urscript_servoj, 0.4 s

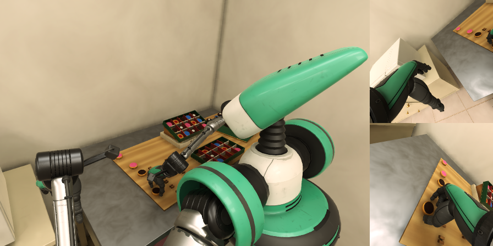R joints 103 6 -108 106 50 -80 106, 433 109 30, 1 0 -100, 100 6 1, 30, tips 15 16 125, 15 78 126, 6 44 75, -10 41 66, -21 39 59. L joints -26 60 77 132 85 -97 13, 334 428 247, 0 0 -100, -100 0 0, 96, tips 15 12 123, 21 -106 124, 4 -106 125, -13 -107 122, -28 -104 102. Torso joints 204. Base. Camera -135 485 689, 66 -60 -45, -65 -76 6
servoj([1.7934, 0.1098, -1.8770, 1.8560, 0.8745, -1.3999, 1.8442]) # right
rq_move(174) # right
set_thumb([0.015, 0.016, 0.125]) # right
set_index([0.015, 0.078, 0.126]) # right
set_middle([0.006, 0.044, 0.075]) # right
set_ring([-0.010, 0.041, 0.066]) # right
set_little([-0.021, 0.039, 0.059]) # right
servoj([-0.4524, 1.0473, 1.3453, 2.3115, 1.4859, -1.6959, 0.2290]) # left
rq_move(0) # left
set_thumb([0.015, 0.012, 0.123]) # left
set_index([0.021, -0.106, 0.124]) # left
set_middle([0.004, -0.106, 0.125]) # left
set_ring([-0.013, -0.107, 0.122]) # left
set_little([-0.028, -0.104, 0.102]) # left
set_torso([0.204])
set_base([0.000, 0.000, 0.0000])

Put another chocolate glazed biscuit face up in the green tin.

servoj([1.7808, 0.1077, -1.8868, 1.8490, 0.8597, -1.3931, 1.8494]) # right
rq_move(190) # right
set_thumb([0.015, 0.022, 0.125]) # right
set_index([0.015, 0.071, 0.126]) # right
set_base([0.000, 0.000, 0.0001])
